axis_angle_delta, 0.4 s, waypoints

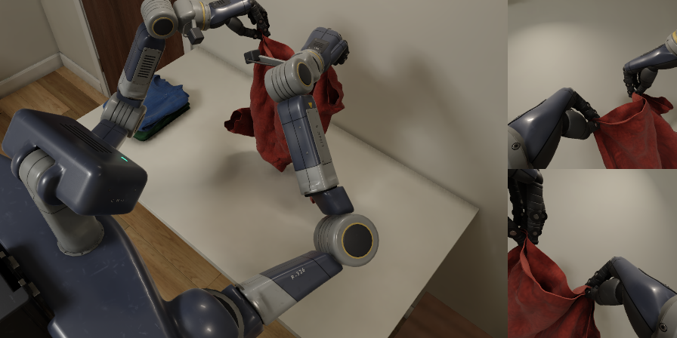R 663 37 1272, 58 16 -80, 77 21 61, 0, tips 15 40 126, 22 52 126, 5 52 126, -13 47 122, -27 49 109. L 618 180 1293, 57 -37 -74, -72 20 -66, 0, tips 15 -39 125, 22 -50 126, 7 -50 127, -13 -47 122, -27 -49 109. Base. Camera -44 -444 1897, 46 45 -77, 70 -71 0

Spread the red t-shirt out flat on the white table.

right position: -0.3 -0.6 -0.4; rotation: -0.25 -0.30 0.92 1.3; thumb: 0.4 4.0 -2.1; index: -0.4 -2.3 -1.1; middle: 0.0 -1.1 -0.6; ring: 0.0 0.0 0.0; little: 0.0 0.1 0.0
left position: 1.0 0.3 2.1; rotation: 0.86 0.15 -0.49 8.9; thumb: 0.5 -3.6 -1.9; index: -0.3 2.0 -1.0; middle: -0.2 1.3 -0.7; ring: 0.0 -0.1 0.0; little: 0.0 -0.1 0.0
base: 0.0 0.0 0.0
